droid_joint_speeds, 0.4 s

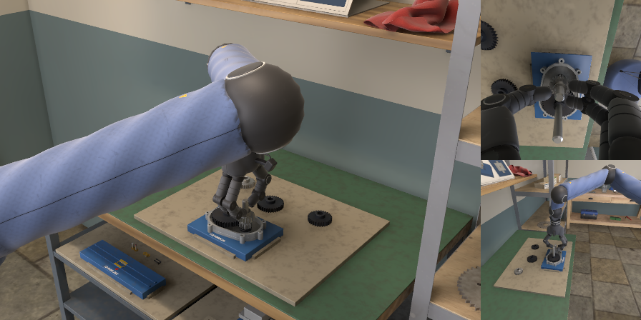R joints 128 56 -131 101 -78 18 -33, 738 -496 947, 1 0 -100, -95 31 -1, 25, tips 0 -27 159, 15 21 161, -15 20 161. Torso joints 586. Base. Camera -302 -960 1659, 81 37 -45, 41 -91 -1

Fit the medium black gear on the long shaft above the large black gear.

[0.10, -0.10, 0.01, -0.14, -0.10, 0.14, -0.08, 0.72, 0.000, -0.002, 0.000, 0.000, 0.009, -0.002, 0.000, 0.010, -0.002, -0.003, 0.000, 0.000, 0.000]
